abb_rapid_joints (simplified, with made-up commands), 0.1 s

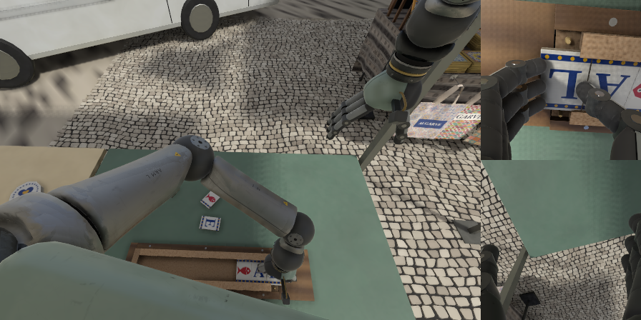R joints 132 28 -123 101 -72 33 68, 532 -176 453, 0 0 -100, 0 100 0, 126, tips 0 -75 145, 23 74 147, 0 74 147, -23 74 147. L joints 63 -3 -115 95 -68 -29 109, 281 -63 30, 0 -1 -100, -20 98 -1, 30, tips 0 25 145, 23 -23 147, 0 -23 146, -23 -23 146. Torso joints 912. Base. Head 14 53. Camera 128 16 810, 58 15 -80, 24 -97 0
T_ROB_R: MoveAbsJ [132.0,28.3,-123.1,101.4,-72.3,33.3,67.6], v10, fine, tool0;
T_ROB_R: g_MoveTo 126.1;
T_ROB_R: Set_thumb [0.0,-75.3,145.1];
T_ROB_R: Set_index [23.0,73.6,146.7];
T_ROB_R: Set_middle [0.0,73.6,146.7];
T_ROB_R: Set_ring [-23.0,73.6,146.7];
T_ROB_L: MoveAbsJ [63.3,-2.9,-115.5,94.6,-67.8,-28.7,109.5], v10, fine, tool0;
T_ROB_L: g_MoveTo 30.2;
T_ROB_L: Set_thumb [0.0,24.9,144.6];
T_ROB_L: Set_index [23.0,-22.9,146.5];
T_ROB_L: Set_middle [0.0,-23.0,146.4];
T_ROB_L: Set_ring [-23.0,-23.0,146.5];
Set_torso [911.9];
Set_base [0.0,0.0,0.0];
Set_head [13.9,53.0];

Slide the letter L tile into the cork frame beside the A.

T_ROB_L: MoveAbsJ [63.3,-0.7,-115.9,97.0,-67.6,-29.5,109.6], v100, fine, tool0;
T_ROB_L: g_MoveTo 15.4;
T_ROB_L: Set_thumb [0.0,7.0,137.7];
T_ROB_L: Set_index [23.0,-13.9,143.6];
T_ROB_L: Set_middle [0.0,-13.5,143.6];
T_ROB_L: Set_ring [-23.0,-13.4,143.8];
Set_base [-0.1,0.0,0.0];
Set_head [13.8,53.0];
